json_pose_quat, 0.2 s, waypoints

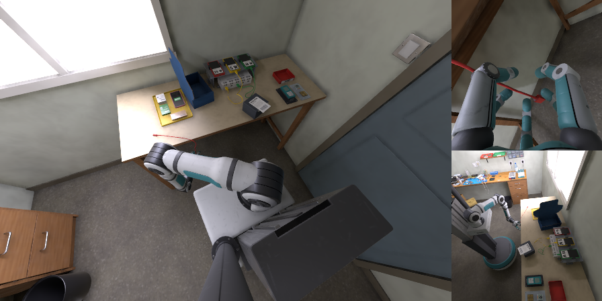R 503 130 636, 74 -61 -30, -8 36 -93, 58, tips 0 -37 147, 35 -11 147, 21 30 146, -22 30 146, -35 -11 147. Base. Camera -1 161 1610, 42 -21 -89, -44 -90 0
{"arm": {"position": [0.503, 0.130, 0.636], "rotation": [0.315, -0.257, 0.763, -0.503], "gripper": 0.058, "thumb": [0.000, -0.037, 0.147], "index": [0.035, -0.011, 0.147], "middle": [0.021, 0.030, 0.146], "ring": [-0.022, 0.030, 0.146], "little": [-0.035, -0.011, 0.147]}, "base": [0.000, 0.000, 0.000]}

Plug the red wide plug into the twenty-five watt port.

{"arm": {"rotation": [0.317, -0.258, 0.761, -0.504], "index": [0.035, -0.011, 0.146]}}
